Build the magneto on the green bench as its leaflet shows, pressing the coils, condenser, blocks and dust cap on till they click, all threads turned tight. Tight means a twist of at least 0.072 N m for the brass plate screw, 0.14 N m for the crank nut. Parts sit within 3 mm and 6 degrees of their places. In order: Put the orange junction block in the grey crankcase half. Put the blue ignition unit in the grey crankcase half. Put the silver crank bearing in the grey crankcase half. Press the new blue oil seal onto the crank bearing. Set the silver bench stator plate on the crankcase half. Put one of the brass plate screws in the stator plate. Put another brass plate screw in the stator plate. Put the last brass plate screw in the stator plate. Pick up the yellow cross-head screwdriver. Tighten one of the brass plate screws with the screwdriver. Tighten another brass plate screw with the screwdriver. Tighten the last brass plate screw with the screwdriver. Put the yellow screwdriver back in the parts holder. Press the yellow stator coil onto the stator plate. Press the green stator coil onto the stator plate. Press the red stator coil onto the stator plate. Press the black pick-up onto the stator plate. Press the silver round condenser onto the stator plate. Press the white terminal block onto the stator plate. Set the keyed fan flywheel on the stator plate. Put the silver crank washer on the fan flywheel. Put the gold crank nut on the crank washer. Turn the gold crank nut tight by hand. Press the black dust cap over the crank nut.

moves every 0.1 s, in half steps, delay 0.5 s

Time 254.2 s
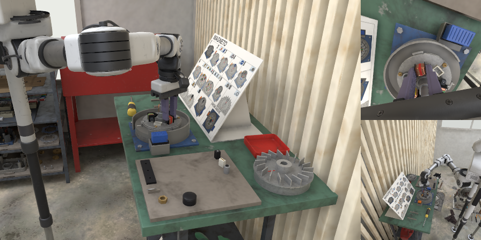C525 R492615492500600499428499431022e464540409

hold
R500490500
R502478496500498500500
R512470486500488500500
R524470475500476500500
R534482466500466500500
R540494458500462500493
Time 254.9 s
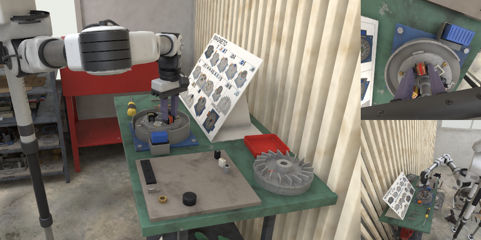C525 R492614493500600499427499431028e464540409

R543502455500460500500e485520481
R543506455500460500500e489522485
R543510458500460500500e492520488
R543512455500460500500e492520488
R543514455500460500500
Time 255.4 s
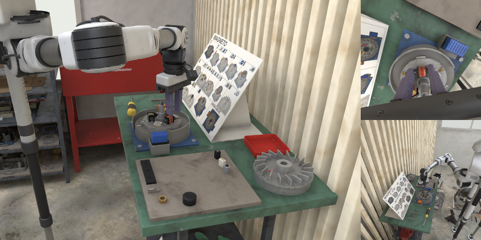C525 R497608487500600499442499419028e460539405

R541514456499460499500
R541516456499460499500
R540518458500460500500
R540520458500460500500
R541520459500460497500
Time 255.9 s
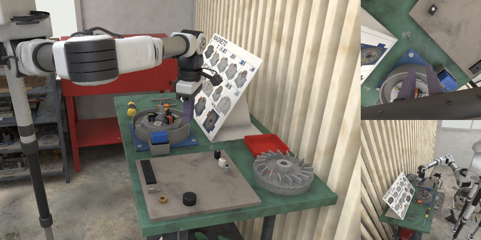C525 R509610476499600500474499403021e458545402

R540522461500460497500
R535524462500462500500
R528524471499470501500
R518520481500478500500
R509512492
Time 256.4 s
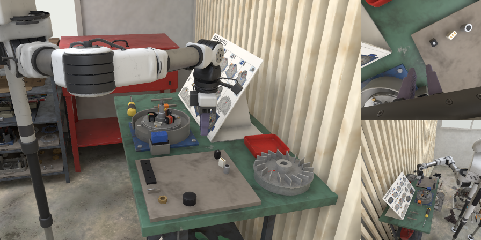C525 R520615465499600499510500401021e457549401

hold
R500500500499500499500
hold
hold
R501516501500504500500
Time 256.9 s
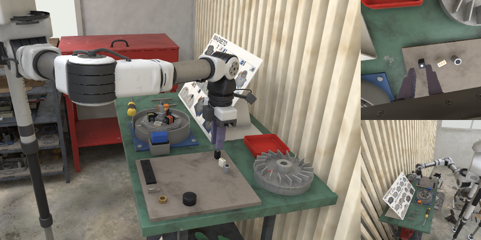C525 R527620457499600500537500407021e458553401

R501530501501506501500
R501530501
R500520500500502500500
hold
hold
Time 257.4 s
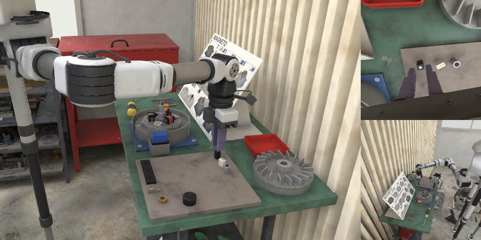C525 R527621457500600499537499407021e458553401

R500500500
R500500500500500500479
hold
hold
hold
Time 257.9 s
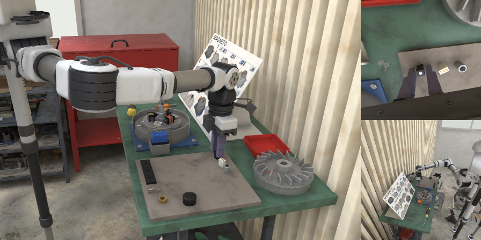C525 R527626457499600500534500406021e458555401

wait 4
R500488500
R497472503
R488450514500496500500
R473436527500490500500
R457434545500486500500
R444438557500484500500
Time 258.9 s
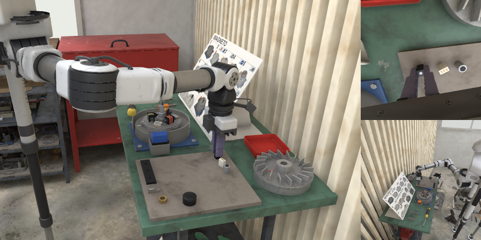C525 R527626457499600500534500406013e458555401

R436444567500484500500
R432450568501484501500e503480506
R431456569500484503500
R432460571500484503500
R431464572500484500500
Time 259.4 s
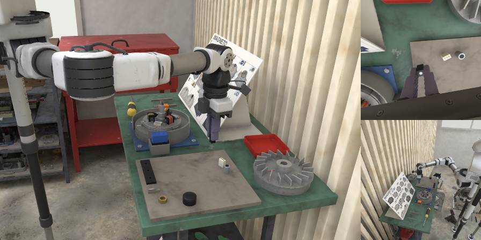C525 R521612464500600500541500409013e457547401

R428466575501484501500
R428472575501484501500
R428478575501484501500
R428492575500484500500
R432510571500484500500
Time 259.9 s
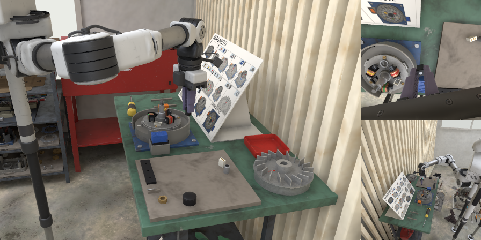C525 R503600482500600499554499416013e459540404

R454544548501488501500
R479574522501494501500
R494576505
R499556501
R500528500
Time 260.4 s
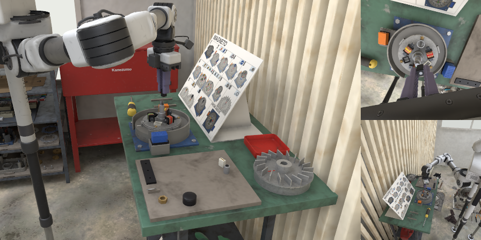C525 R483595501500600499566499425013e467535414

hold
hold
hold
R500510500
R500520500
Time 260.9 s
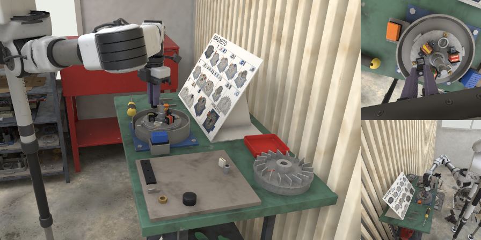C525 R479610506499600499569500427013e471541416

R500520500
R501512499
R500508500
R501508501
R501510501
R500510500
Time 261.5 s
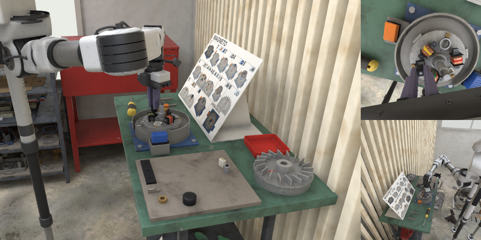C525 R479613506499600499569500427013e471543416

R500508500
R500508500
hold
hold
R500512500
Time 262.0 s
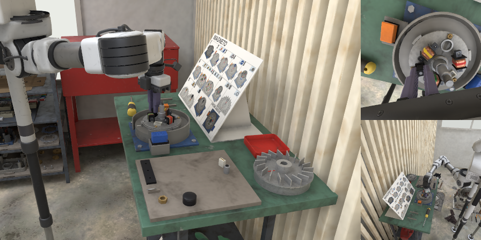C525 R479615506499600499569500427013e471544417

R499518499
R501524499
R501530499
hold
hold
R501522499
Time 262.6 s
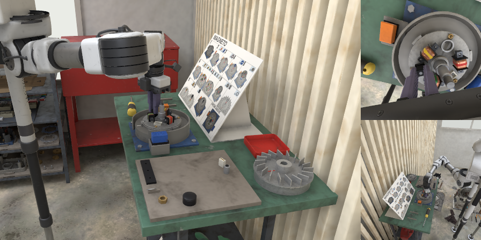C525 R479616506500600499569500427013e472544417

R501512499
R501506499
R501502499
R501500499
R501498499
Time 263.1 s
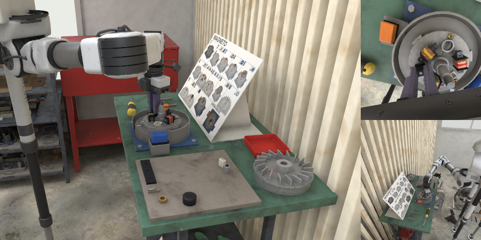C525 R479616506500600500569500427013e471544417

hold
hold
R501498499500500500510
R501498499500500500507
hold
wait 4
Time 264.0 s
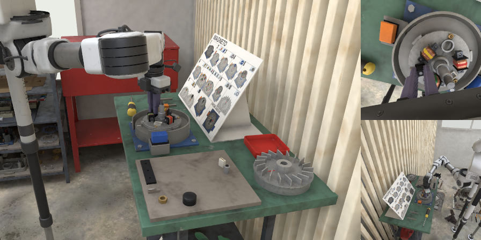C525 R479616506500600500569500427013e471544417

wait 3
R500474500
R500446500e493480498
R500424500e490472498
R503420494499498501503
R522428471499496501500
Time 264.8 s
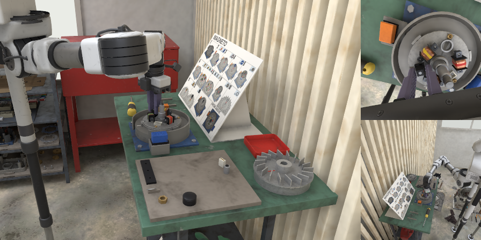C525 R479615505500600500569500427020e471544416

R542444445500492500500
R557468426500490500500
R561490416500488500500
R566506412500488500500
R566514412500488500500
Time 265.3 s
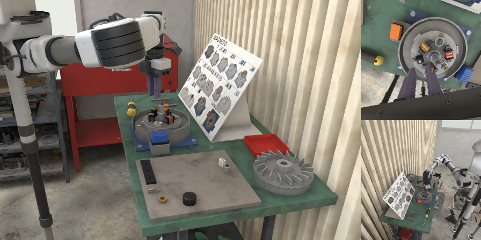C525 R481598503499600499570500428020e468537414

R566520415499490499500
R566522415499490499500
R564526416499488499500
R564528416499488499500
R563534418500490500500
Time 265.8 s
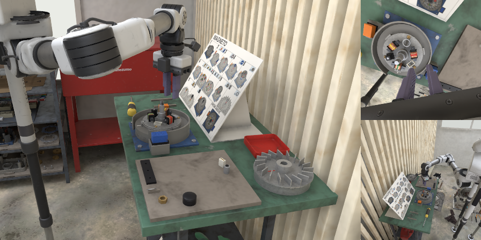C525 R497595482499600500577501436023e457541402

R563536418500490500500
R560542420499488499500
R558546422499488499500
R555554427499490499500
R549560438499490499500
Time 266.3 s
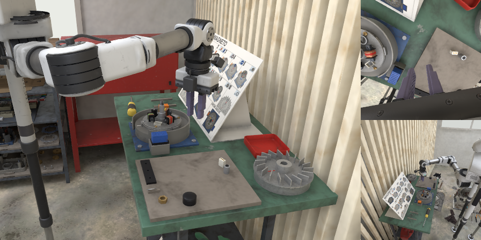C525 R514602461499600500583501444023e451547396

R534554457499492499500
R518544478500494500500
R506526492
hold
hold
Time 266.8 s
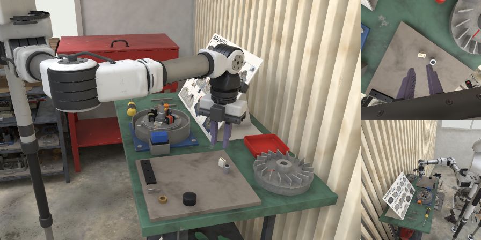C525 R529615441499600499588500452023e452554396

hold
hold
R503508503
R503516503
R503522503
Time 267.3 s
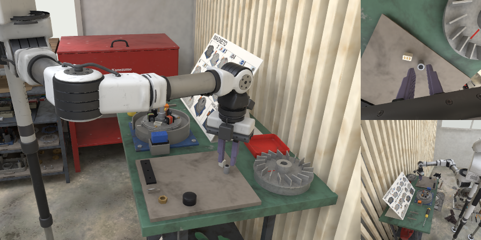C525 R531621438499600500589501455023e452558396

R500522500
R500518500
R500512500
R500506500
hold
hold
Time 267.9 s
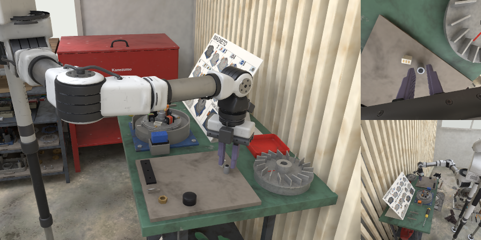C525 R532625439499600500589500455023e453559397

R500500500500500500477e496508498
Re500506500
hold
hold
hold
hold
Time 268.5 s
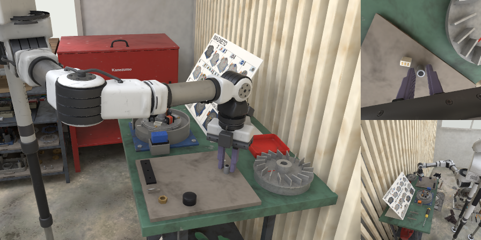C525 R532627439499600500589501454023e453561397

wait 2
R500486500
R499470501500498500500
R489452518500492500500
R479442539500484500500
R466442561500478500500
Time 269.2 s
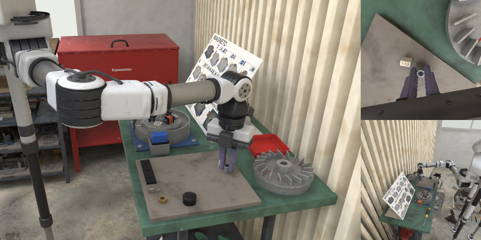C525 R532627439499600500589501455014e453561397

R456450576500474500500
R451460586500472500500
R450468590501472501500
R450472590501472501500
R448476591501472501500e523492519
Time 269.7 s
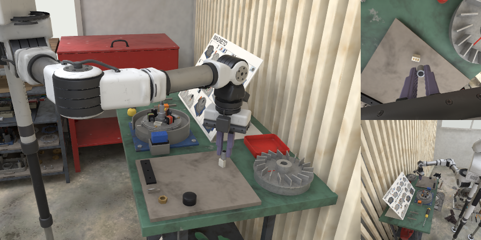C525 R528615446500600499593500464014e453555396

R447482593500472500500e527500521
R447488593500474500500e533498527
R447492593501474501500
R447498593501472501500
R450508590500472500500
